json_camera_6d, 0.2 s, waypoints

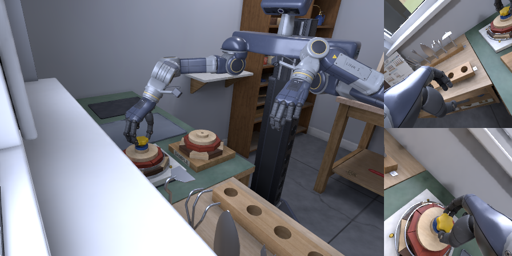R -175 37 854, -4 91 42, -69 28 -67, 38, tips 15 19 124, 24 72 126, 6 72 125, -10 40 66, -22 39 60. L 272 -13 765, -4 91 42, 67 -29 69, 30, tips 15 -24 124, 24 -69 125, 7 -70 125, -10 -40 66, -22 -39 59. Base. Camera 533, 4 -91 -42
{"right": {"position": [-0.175, 0.037, 0.854], "rotation": [0.724, 0.318, -0.612, -0.688, 0.275, -0.671], "gripper": 0.038, "thumb": [0.015, 0.019, 0.124], "index": [0.024, 0.072, 0.126], "middle": [0.006, 0.072, 0.125], "ring": [-0.010, 0.040, 0.066], "little": [-0.022, 0.039, 0.060]}, "left": {"position": [0.272, -0.013, 0.765], "rotation": [-0.745, -0.308, 0.591, 0.666, -0.290, 0.688], "gripper": 0.030, "thumb": [0.015, -0.024, 0.124], "index": [0.024, -0.069, 0.125], "middle": [0.007, -0.070, 0.125], "ring": [-0.010, -0.040, 0.066], "little": [-0.022, -0.039, 0.059]}, "base": [0.000, 0.000, 0.000]}

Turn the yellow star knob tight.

{"right": {"position": [-0.176, 0.039, 0.855], "rotation": [0.724, 0.319, -0.612, -0.688, 0.276, -0.671], "gripper": 0.023, "thumb": [0.017, 0.037, 0.120], "index": [0.023, 0.065, 0.124], "middle": [0.006, 0.066, 0.123], "ring": [-0.010, 0.040, 0.064], "little": [-0.021, 0.039, 0.058]}, "left": {"position": [0.272, -0.013, 0.765], "rotation": [-0.745, -0.308, 0.592, 0.666, -0.290, 0.688], "gripper": 0.030, "thumb": [0.015, -0.025, 0.124], "index": [0.024, -0.070, 0.125], "middle": [0.007, -0.070, 0.125], "ring": [-0.010, -0.040, 0.066], "little": [-0.021, -0.039, 0.059]}, "base": [0.000, 0.000, 0.000]}
